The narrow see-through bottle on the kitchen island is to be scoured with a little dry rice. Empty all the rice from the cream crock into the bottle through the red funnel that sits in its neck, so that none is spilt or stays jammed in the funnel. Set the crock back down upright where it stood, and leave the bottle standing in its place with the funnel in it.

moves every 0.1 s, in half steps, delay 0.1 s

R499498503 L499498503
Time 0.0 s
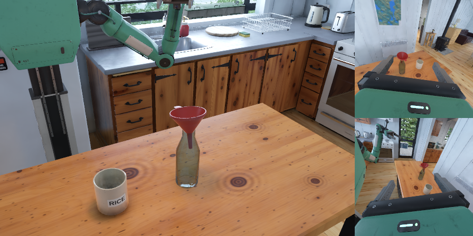C530 R345545475597522511519464409110e244612471 L500547545489520403401504512110e486623625

L494504496
L491514486
R496500501 L483528472
L476540458502500499500
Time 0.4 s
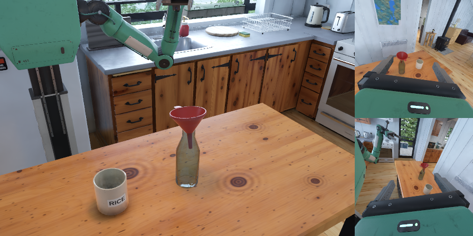C530 R345545475597522511519464409110e244612471 L499549543489520403401504512110e485624624

L468554443504498500500
L466562436506498500500
L464568432506498500500
L462570431509498501500
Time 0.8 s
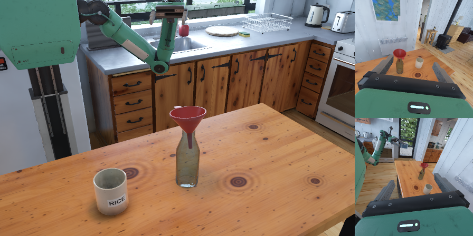C530 R345545475597522511519464409110e244612471 L493561530490523403401504511110e481630623

L462572431511498500500
L462572431511498500500
L462572431511496500500
L462572431513496501500e494514477
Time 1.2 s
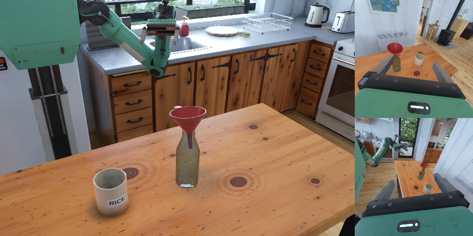C530 R345545475597522511519464409110e244612471 L486574517492529405401503510110e477634622

L462570433513496500500e495514468
L462570431511498500500
L462572431511498500500
L464572430511496502500
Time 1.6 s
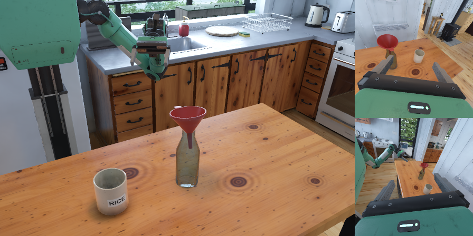C530 R345545475597522511519464409110e244612471 L477592500494538408400502508110e476637617

L464572432511496502500
L462570433513498500500
L462570433513498500500
L464570430511496500500
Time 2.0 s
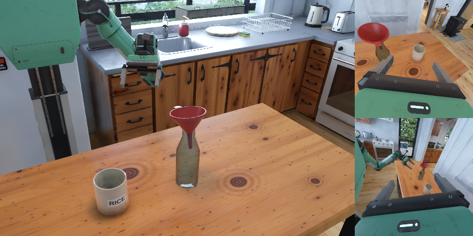C530 R345545475597522511519464409110e244612471 L470607485496546412400501506110e472642607

L465572430511496500500e461530435
L465570430511498500500
L465570430509498501500
L467568429507498502500
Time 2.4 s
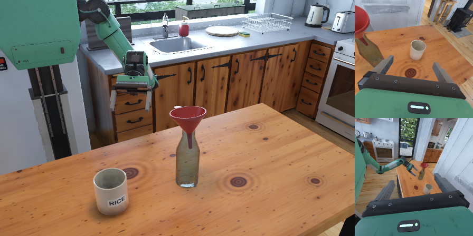C530 R345545475597522511519464409110e244612471 L462623470497553415400501503110e465647594

L469568428504498500500
L473566427
L477562432
L483552438
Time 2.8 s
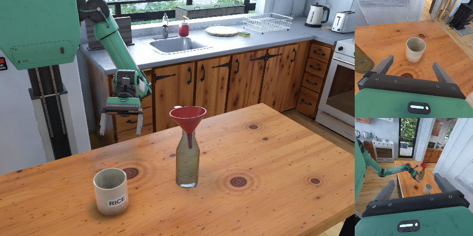C530 R345545475597522511519464409110e244612471 L456637454498556417400500503110e457651583

L489538453
L495526468
L500512483
L502502495501500502500
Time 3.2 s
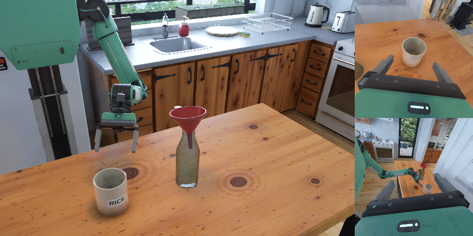C530 R345545475597522511519464409110e244612471 L454645444498556417400501502110e453652576

L501498502
hold
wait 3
L502496506
hold
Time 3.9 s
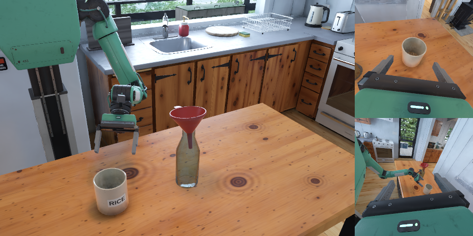C530 R345545475597522511519464409110e244612471 L454645444498556417400500503110e453651575

hold
hold
L499508492
L499520479
L499532462
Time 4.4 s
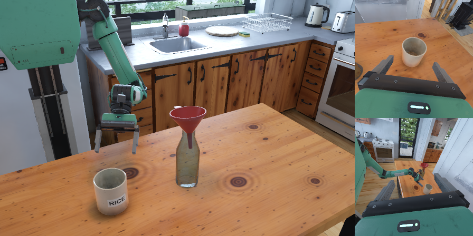C530 R345545475597522511519464409110e244612471 L454646443498556417400500502110e453651575

L499538451
L500538447
L498536449
L498534454499498498500
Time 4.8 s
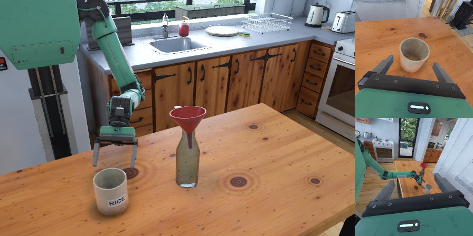C530 R345545475597522511519464409110e244612471 L454653433498556417400500503110e450651568

L499528458
L501524461
L501520468
L499518475
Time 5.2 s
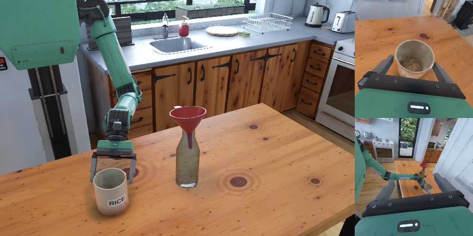C530 R345545475597522511519464409110e244612471 L453660423499556417400501502110e447649560

L499514481
L500506489
hold
hold
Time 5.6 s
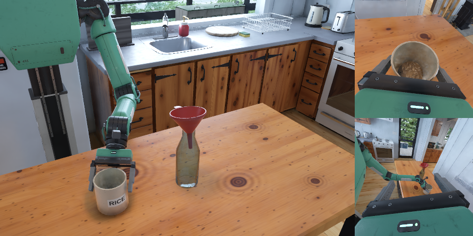C530 R345545475597522511519464409110e244612471 L453663419499556417400501502110e446648557

L500498504500500500460
L501498504500500500460
L501498504500500500460
L501498504500500500490
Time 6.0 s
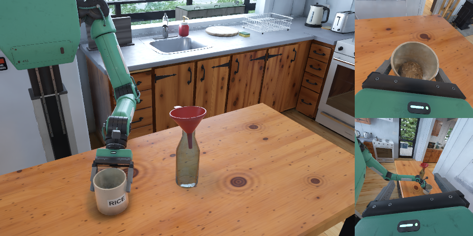C530 R345545475597522511519464409110e244612471 L453663419499556417400501502099e446648557

L501498504500500500490
L501498504500500500490
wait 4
L498484501
L496464500
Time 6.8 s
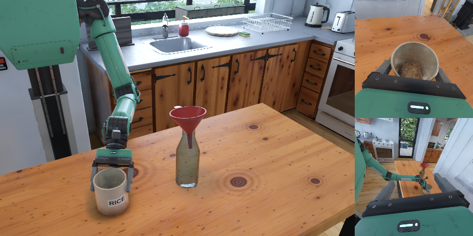C530 R345545475597522511519464409110e244612471 L453663419499556417400501502099e446648557

L491434499
L492412501
L492394501499502498500e509480471
L494386500500504496500
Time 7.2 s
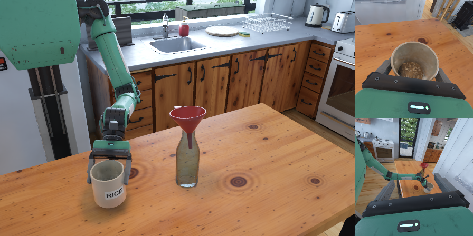C530 R345545475597522511519464409110e244612471 L452653418499556417400501502099e447646554

L500384500503506490500
L507384502505508485500
L513386506509512478500
L518388508511516472500e548434450
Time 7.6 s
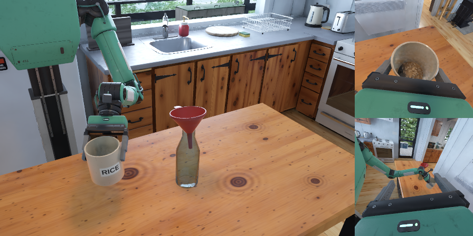C530 R345545475597521511519464409110e244612471 L451633418499558419400505505099e452639546

L528388511512518470500e548426452
L535390513514518469500e550420456
L546394515513518467500
L554400519513518467500
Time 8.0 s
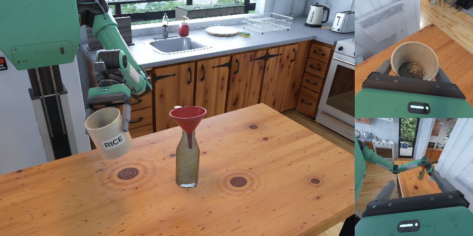C530 R345545475597521511519464409110e244612471 L457607419504566425405526519099e463624537

L563404521513516467500
L570410523514516469500
L580418526512518470500e545422494
L588426529513518467500e541430502
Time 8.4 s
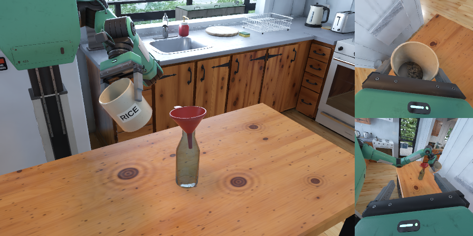C530 R345545475597521511519464409110e244612471 L469587423511572432417544533099e474606533

L595438531513518467500
L602446533513516467500
L608460537513516467500
L608472539513516467500e537460531
